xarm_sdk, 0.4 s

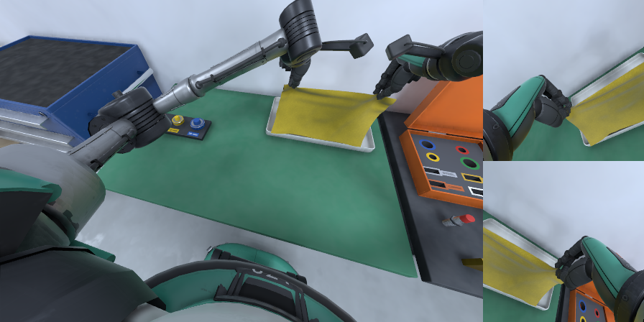R 606 -218 202, 26 1 -97, 97 0 26, 0, tips 16 31 123, 24 44 123, 6 41 122, -10 43 56, -22 42 51. L 604 4 201, 25 0 -97, -97 1 -25, 0, tips 16 -35 122, 23 -44 124, 5 -37 119, -10 -43 56, -22 -42 51. Base. Head 16 49. Camera 134 21 467, 52 18 -83, 27 -96 -4
right.set_servo_cartesian([605.9, -218.4, 201.9, 165.1, -0.3, 90.4])
right.set_gripper_position(0)
right.move_thumb(15.6, 31.4, 122.8)
right.move_index(23.8, 43.7, 123.4)
right.move_middle(5.5, 40.8, 122.4)
right.move_ring(-10.2, 43.1, 56.0)
right.move_little(-21.9, 41.7, 50.8)
left.set_servo_cartesian([603.7, 4.3, 201.3, -165.4, 0.2, -90.3])
left.set_gripper_position(0)
left.move_thumb(15.7, -35.3, 121.6)
left.move_index(23.1, -44.3, 123.6)
left.move_middle(4.9, -36.9, 119.2)
left.move_ring(-10.2, -42.9, 55.9)
left.move_little(-22.1, -41.9, 51.0)
base.move(0.0, 0.0, 0.0)
head.move(15.9, 48.6)

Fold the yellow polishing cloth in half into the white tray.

right.set_servo_cartesian([700.7, -228.5, 193.8, 159.9, -0.1, 90.1])
right.move_thumb(17.7, 54.3, 113.9)
right.move_index(18.5, 33.8, 118.5)
right.move_middle(4.1, 33.1, 117.3)
right.move_ring(-10.7, 42.6, 55.6)
right.move_little(-21.2, 40.9, 51.4)
left.set_servo_cartesian([699.5, -5.7, 193.6, -159.9, -0.3, -90.3])
left.move_thumb(17.9, -54.2, 113.4)
left.move_index(19.0, -33.8, 118.6)
left.move_middle(4.2, -33.6, 116.9)
left.move_ring(-10.2, -42.7, 55.8)
left.move_little(-21.4, -41.3, 50.7)
head.move(15.8, 48.6)
